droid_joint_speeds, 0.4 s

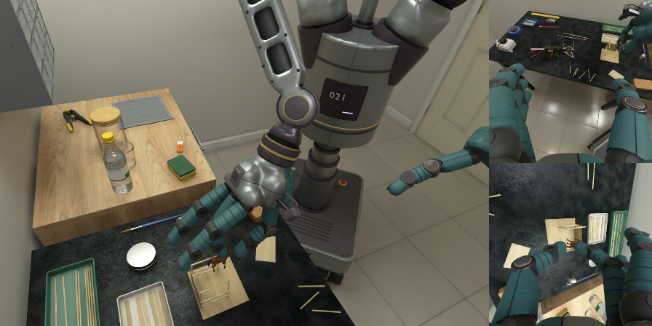R joints 10 62 20 98 73 -45 -48, 834 -145 149, 45 -19 -87, 60 -66 45, 18, tips 0 -25 231, 37 131 229, 0 21 234, -37 131 229. L joints 23 34 -10 130 -61 -42 90, 683 273 287, 71 -41 -57, -49 -87 0, 202, tips 0 120 232, 37 -117 234, 0 -117 234, -37 -117 234. Torso joints 217. Camera 1200 -12 753, -71 -23 -66, -35 93 6

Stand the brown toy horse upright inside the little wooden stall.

[-0.04, 0.22, -0.11, -0.15, -0.21, -0.04, 0.19, 0.98, 0.000, 0.000, 0.000, 0.000, 0.000, 0.000, 0.000, 0.000, 0.000, 0.000, 0.000, 0.000, 0.00, 0.00, 0.00, 0.00, 0.00, 0.00, 0.00, 0.00, 0.000, 0.000, 0.000, 0.000, 0.000, 0.000, 0.000, 0.000, 0.000, 0.000, 0.000, 0.000, 0.000]
